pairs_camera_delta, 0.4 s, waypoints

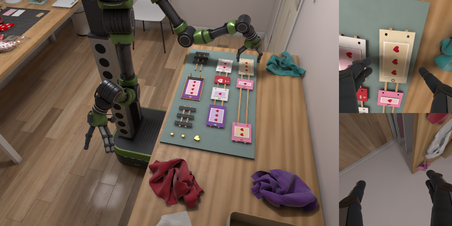R -289 140 1000, -1 100 -2, 81 -1 -59, 126, tips 0 -75 146, 12 74 147, -12 74 147. L 473 -321 1490, 3 67 74, 98 14 -16, 100, tips 0 60 145, 12 -58 146, -12 -58 146. Base. Camera 985, -4 -67 -74

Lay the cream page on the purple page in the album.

R: position x=+0 y=+0 z=+0 | L: position x=+1 y=+32 z=+35 rotation rx=+0.2 ry=+0.3 rz=-1.1 grip=+1 thumb thumb_x=+0 thumb_y=+0 thumb_z=+0 index index_x=+0 index_y=+0 index_z=+0 middle middle_x=+0 middle_y=+0 middle_z=+0
